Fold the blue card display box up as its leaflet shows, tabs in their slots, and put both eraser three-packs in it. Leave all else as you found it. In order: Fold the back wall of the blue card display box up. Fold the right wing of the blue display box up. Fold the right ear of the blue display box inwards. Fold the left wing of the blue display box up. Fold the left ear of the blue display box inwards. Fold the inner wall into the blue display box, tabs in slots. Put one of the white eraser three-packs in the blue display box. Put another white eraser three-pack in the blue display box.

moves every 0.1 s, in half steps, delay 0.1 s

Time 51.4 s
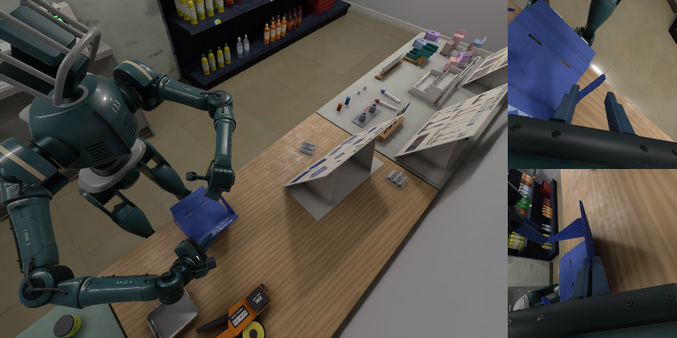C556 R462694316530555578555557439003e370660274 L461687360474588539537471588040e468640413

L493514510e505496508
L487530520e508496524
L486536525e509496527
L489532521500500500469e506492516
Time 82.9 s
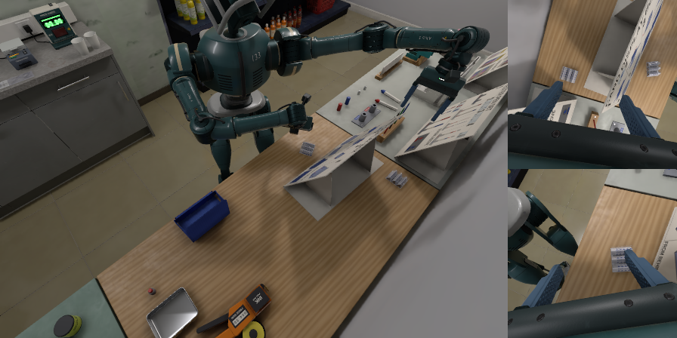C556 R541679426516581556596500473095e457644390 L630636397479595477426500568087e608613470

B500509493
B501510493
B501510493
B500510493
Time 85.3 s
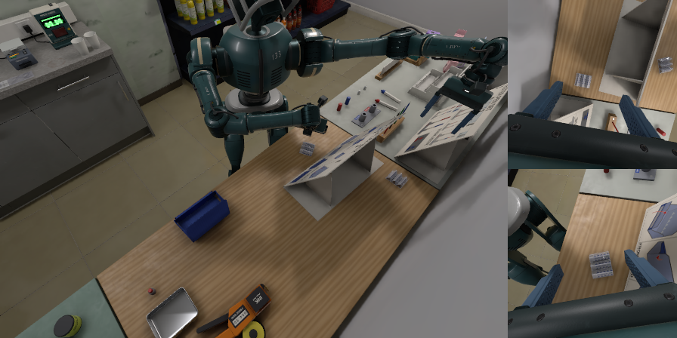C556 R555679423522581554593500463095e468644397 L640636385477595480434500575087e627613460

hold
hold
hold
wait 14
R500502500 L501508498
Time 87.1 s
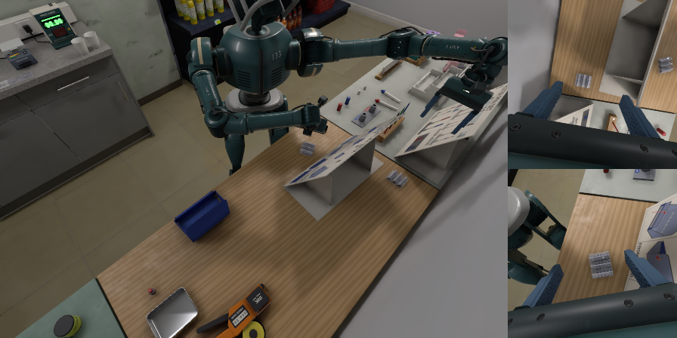C556 R555679423522581554593500463095e468644397 L640636384477595480434500576087e627613459

R502514501 L506546494501500498500
R502526501500502500500 L513588492505498496500
R503532502 L517606489505498496500
R503532502500502500500 L515608488503498495500
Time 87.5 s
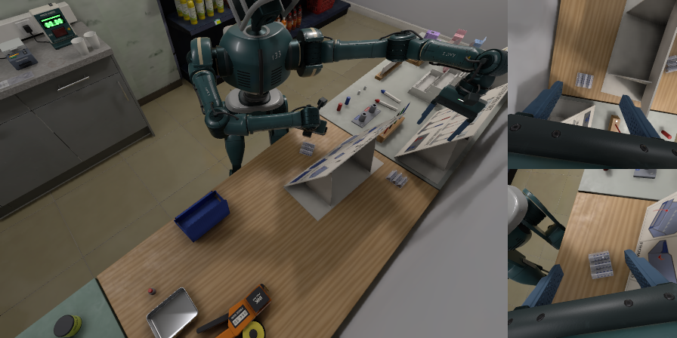C556 R555682423522581554593500462095e468645397 L642646383478596481434500575087e628617460

R503532502 L509606494
R502530501500502500500 L504608498
R502530501 L503608499
R502532501500502500500 L500608500e505524503
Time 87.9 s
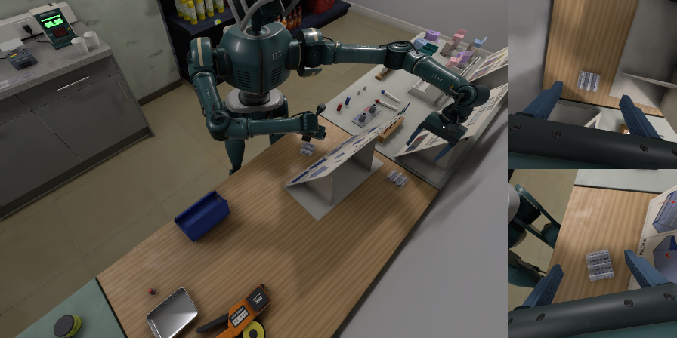C556 R556689423523581554592500461095e468649398 L644670381481597483433500574087e631626462

R503532502 L500606500e503524499
R503528502500502500500 L500598500
R502518501 L501560503
L500518500
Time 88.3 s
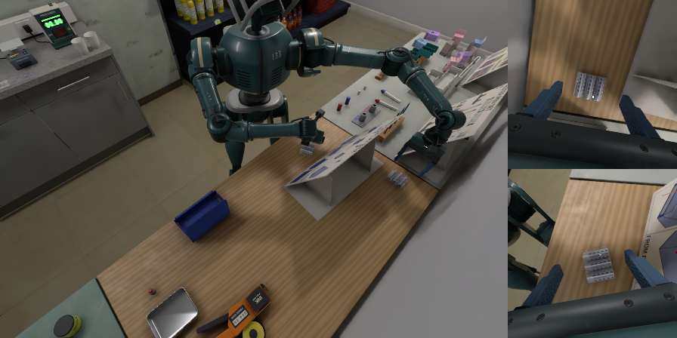C556 R557696424524581554591500460095e468653398 L644694381481597483433500574087e631632462

L500500500
hold
L500500500
hold
R501520498500500500483 L500520500500500500497
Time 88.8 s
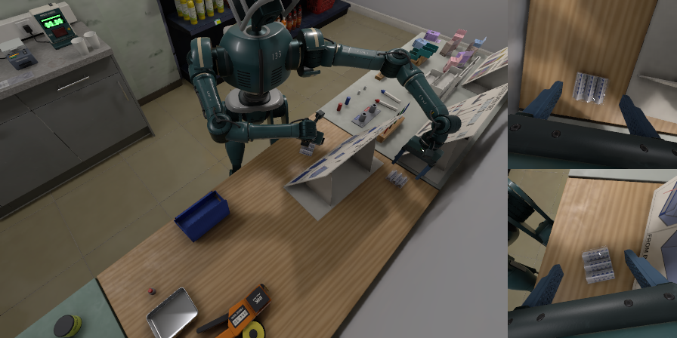C556 R557697424524581554591500459095e468653399 L644696381481597483433500574087e631633462

R504558498 L500560500
R504572501 L501576498
R502556501 L501560498
R500534500500500500496 L499536502
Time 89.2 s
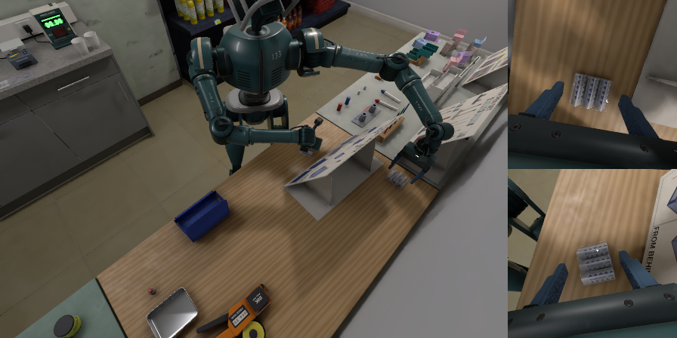C556 R557707424524581554591500459078e469658400 L644707381480597483433500574084e631636460

R500518500 L499518502
R500508500 L500506500500500500497
L501502498500500500497
hold
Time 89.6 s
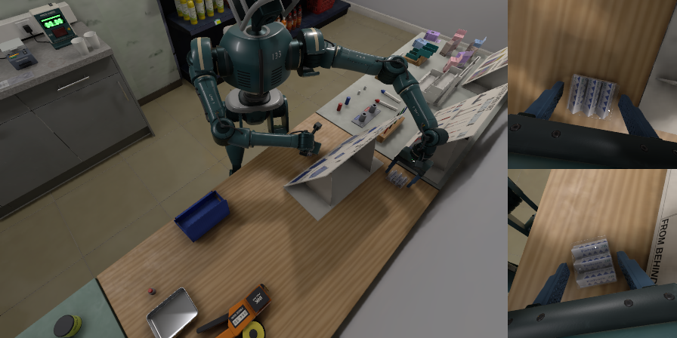C556 R557712424524581554591500459074e470660401 L644712381480596483433500574082e630638459

L500500500
R500498500500500500478 L500500500500500500483
hold
R500500500
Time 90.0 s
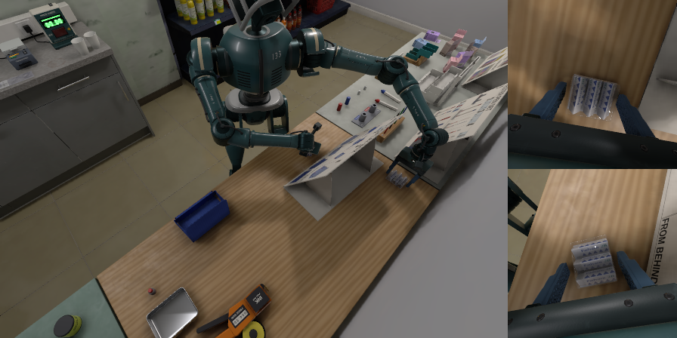C556 R557712424524581554591500459074e470660401 L644712381480596483433500574073e630638459

L500500500500500500492
hold
hold
R500500500500500500492
L500500500500500500504
hold
R500500500500500500504
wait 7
R495462504500512500500 L500462500
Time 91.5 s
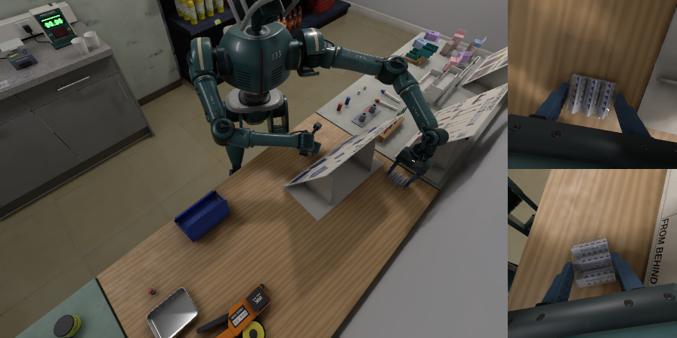C556 R557712424524581554591500459057e469660401 L644712381480596483433500574069e630638459

R487426506500524500500 L500424500
R478424497500530500500 L499406502
R474446485501532498500 L499408502
R473466475501532498500 L500408500502498501500e499466509
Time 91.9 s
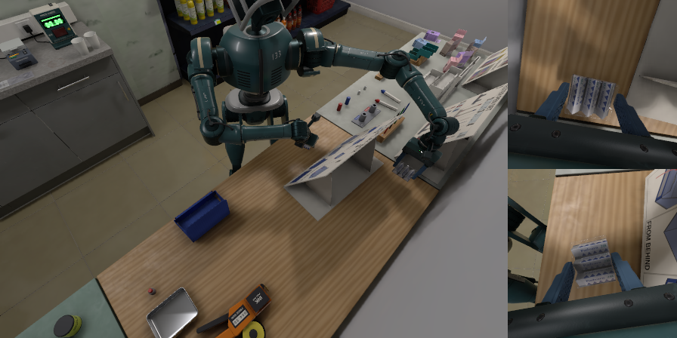C556 R554698423533581548582500443057e462655397 L644696382481596482433500574069e631634462

R471480474502530501500 L497404501
R469486470502532501500 L497398501500496500500
R469488468500532500500 L499394502500494500500
R469488468500532500500 L496392502500494500500
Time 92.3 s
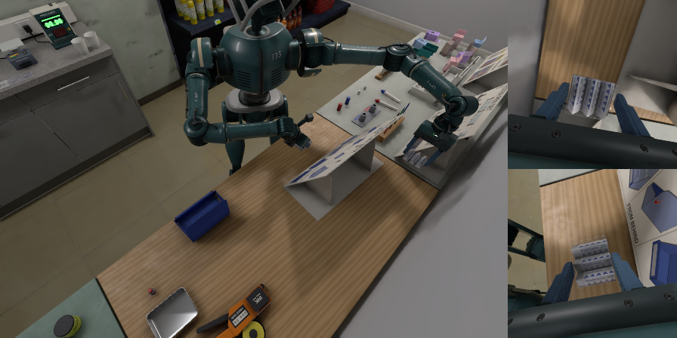C556 R547694417544581539566500425057e449652394 L644674382481596482431500573069e631627463

R469488468500532500500 L496392502501494498500
R467490466500532500500 L496392502501494498500
R467490466500532500500 L495394504500494500500
R467488466500530500500 L483398508500492500500e487456491
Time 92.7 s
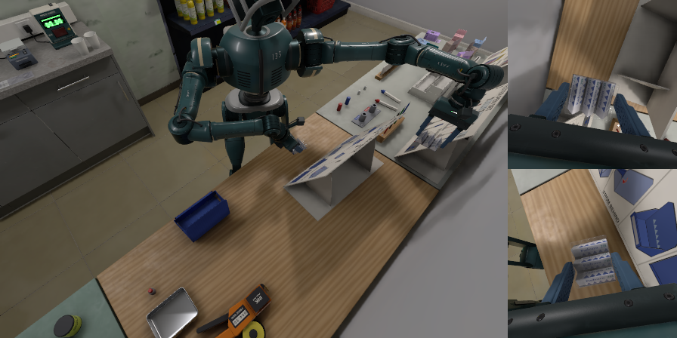C556 R540691410553581526545500411057e437649394 L643650383482597481428500569069e629620461

R467488466500530500500 L467406514500488500500
R465488465500532500500 L440434523500480500500
R465490465500532500500e457480508 L415466531500472500500
R467490466502532501500 L405488536502470501500
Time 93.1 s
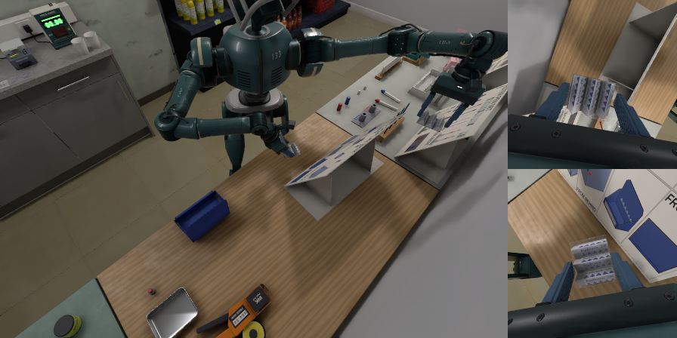C556 R532689402558581513522500402057e426646395 L633633387485597479420501560069e628613463

R467488466500532500500 L399498537501470503500
R465488465499532502500 L399502537501470503500
R465488465499532502500 L399502537501472503500
R465488465500532500500 L399508534500472500500e500492514
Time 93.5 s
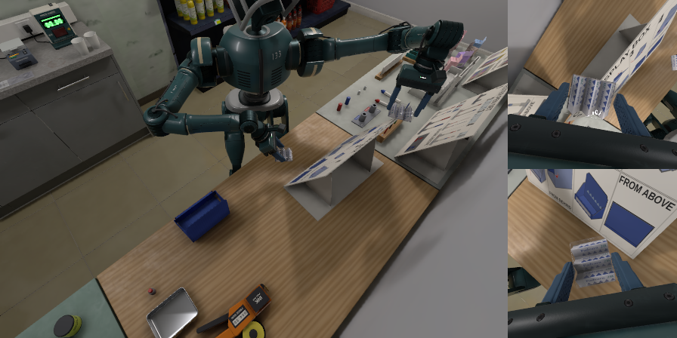C556 R525686394559581498497500400057e418642397 L611632395490597476408500539069e631615472

R464488464500532500500 L398516529500470500500
R463488466500532500500 L399530520501470503500
R465490465500532500500 L402546510501472503500
R465490465500532500500 L408558502502472501500
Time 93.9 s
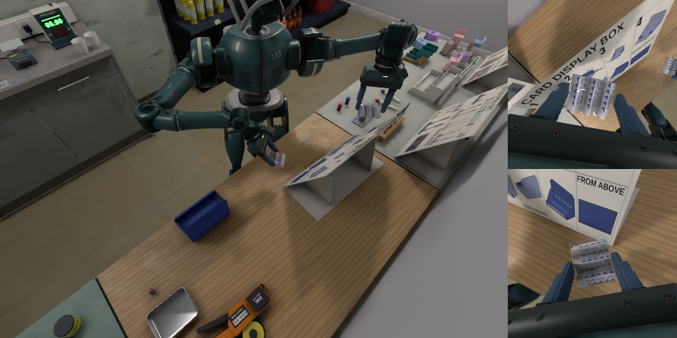C556 R516684387557581484473500404057e411640400 L589636401496597474402501518069e631614472

R463488466500532500500 L413564498502472501500
R463488466500532500500 L414566496499474502500
R463490466499532502500e482486510 L414566496499474502500e471472445
R463490466499532502500 L414566496500474500500
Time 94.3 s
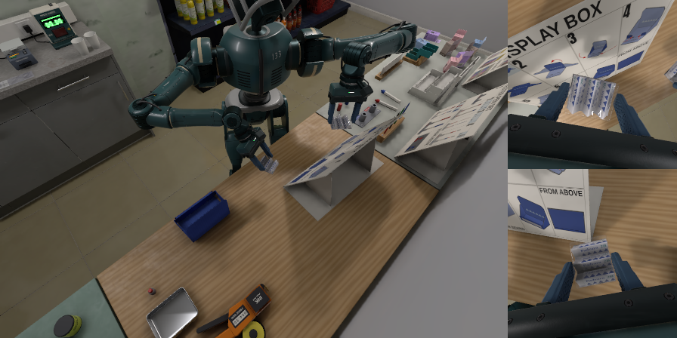C556 R508681379551581470450500414057e406639403 L570650401501597474400500497069e627610464

R463488466500532500500 L414564496500472500500
R463488466500532500500 L414564496499472502500
R461488468500532500500 L414564496499474502500
R461488468500532500500 L416564497500474500500e423484416
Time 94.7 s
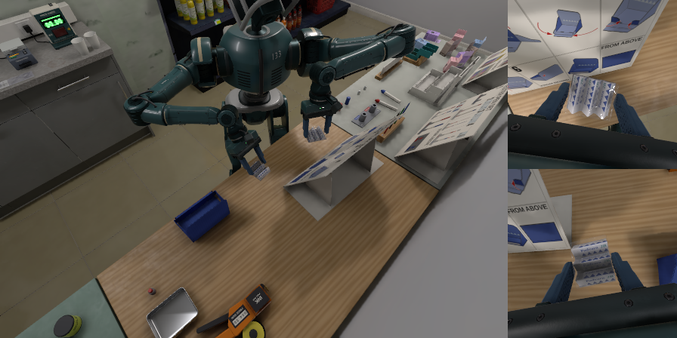C556 R499679372542581459430500429057e402637405 L551665400506597475403500476069e617604447

R461490468500532500500 L417564496500472500500e415490418
R460488467499532502500 L417564496499472502500e408502421
R463488469499530502500 L421560496499476502500
R479494481500520500500 L451536499497486501500
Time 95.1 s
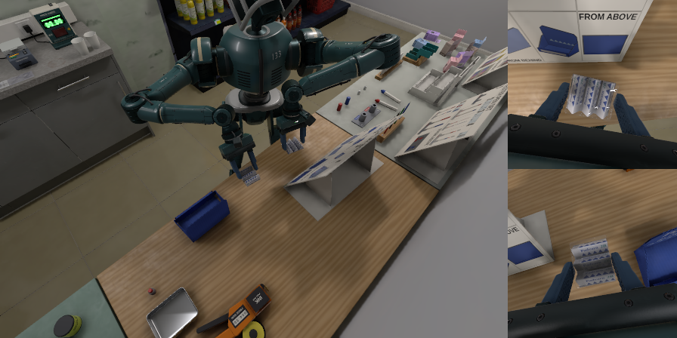C556 R491676365531581450415500448057e400636406 L532679399511597477410500457069e598602429

R494498494
hold
L502498501502500501500
hold
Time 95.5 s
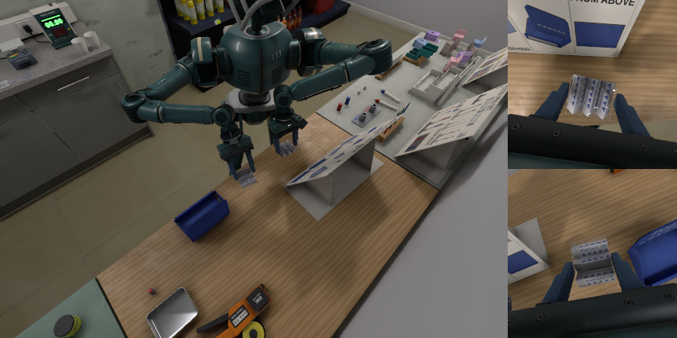C556 R489675363528581448412500453057e400635406 L528682400512597477412500453069e591604424

hold
hold
B500498501
B500495502
R497500501 B501491504
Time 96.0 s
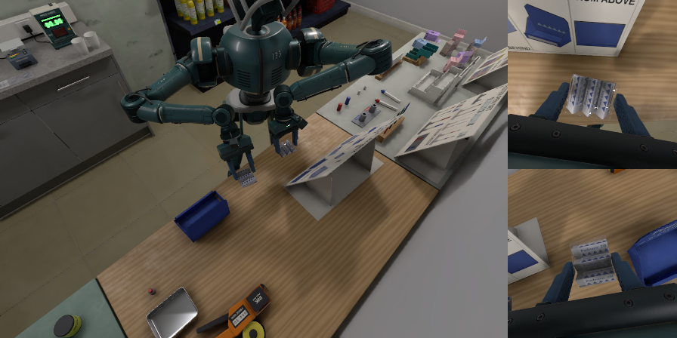C556 R489675363528581448412500453057e400635406 L528682400512597477412500453069e591604424

B501487505
B501483507
B501480508
B502477509
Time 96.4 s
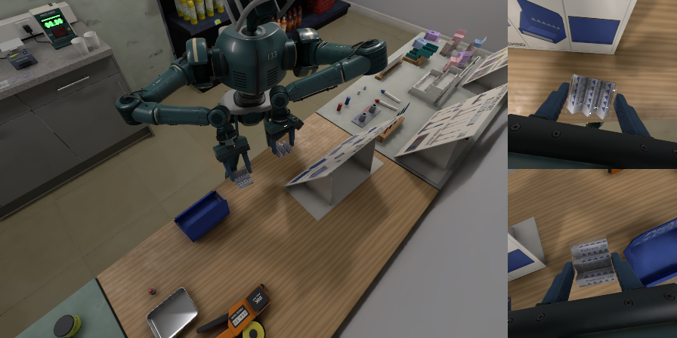C556 R485675362529581448413500452057e396635404 L524682399512597478413500452069e587604424

B502474510
B502472512
B502470513
L500500500 B502467513
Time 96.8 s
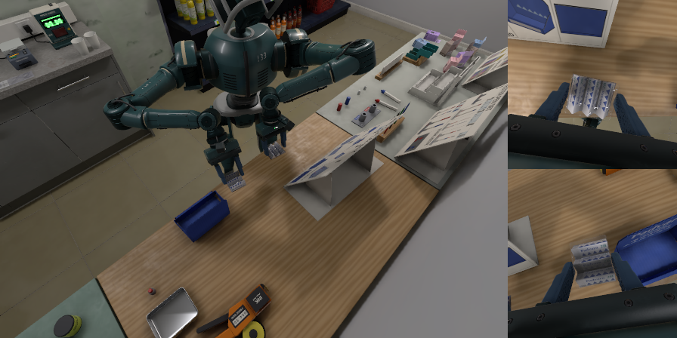C556 R478675359530581449414500449057e387635398 L516682397513597478414500449069e578604424

B502465514
B503464515
B503463515
B503463515
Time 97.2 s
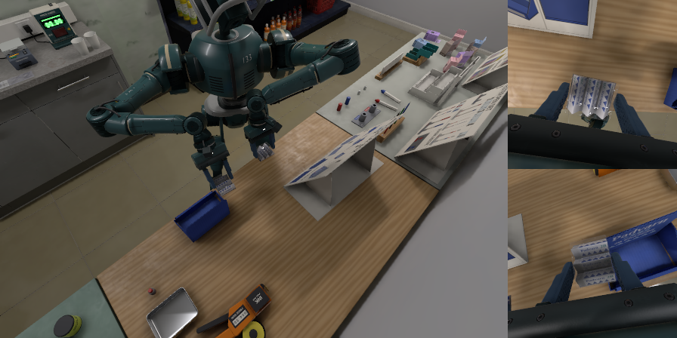C556 R469675355532581451416500445057e377635390 L505682395514597479416500445069e566604425

B503463516
B503463516
B502463515
B502463514
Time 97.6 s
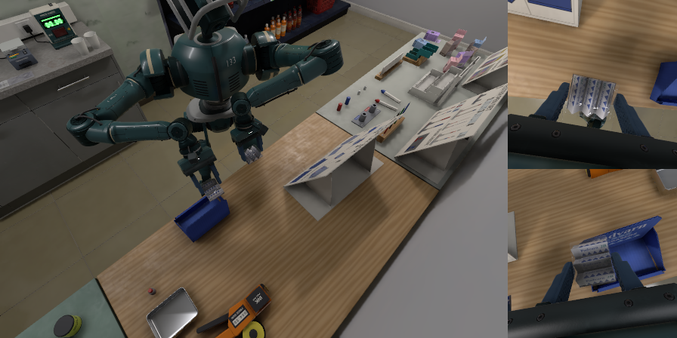C556 R460675350535581452419500441057e365635380 L493682391515597479419500441069e553604424

B503465514
B503467514
B502469513
B502471512
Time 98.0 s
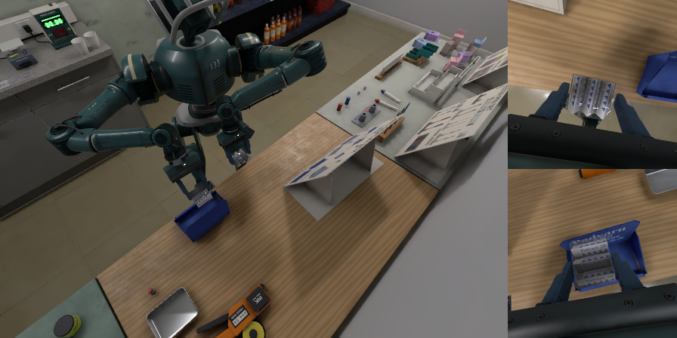C556 R450675345537581454422500438057e355635371 L482682388516597480422500438069e540604423

B502473511
B502476510
B501479509
B501483507
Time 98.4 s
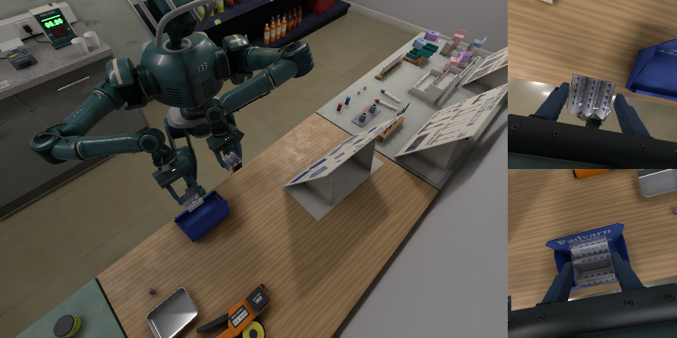C556 R444675341538581455424500435057e347635364 L474682385517597481424500435069e531604422

B501486505
B501489504
B500493503
hold
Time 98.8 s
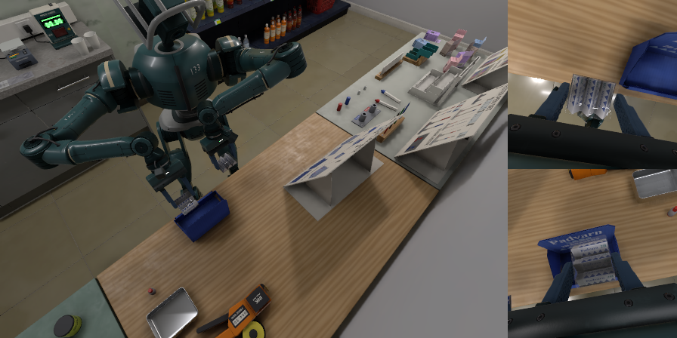C556 R440675338539581456425500434057e343635360 L469682383517597481425500434069e525604421

hold
hold
hold
hold
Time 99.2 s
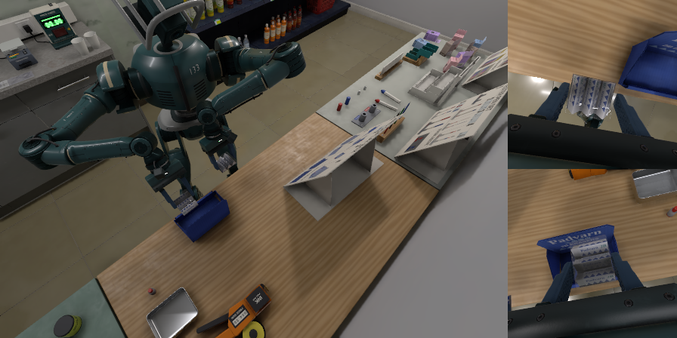C556 R440675338539581456425500433057e343635359 L469682383517597481425500433069e525604421

R503540492
R505580484
R505594482
R503590485
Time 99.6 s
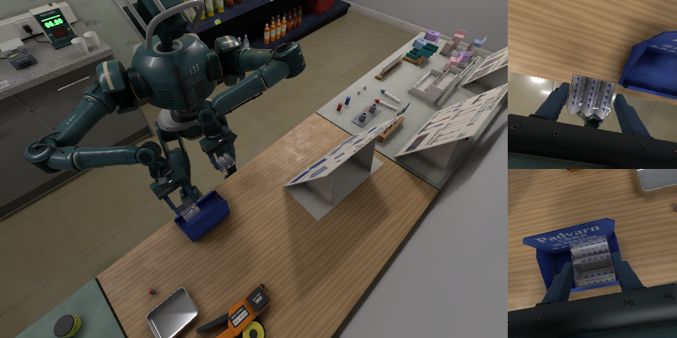C556 R440687336539581456425500433057e344640359 L469682383517597481425500433069e525604421

R503578492e506532502
R501566498
R500552500
R499544502
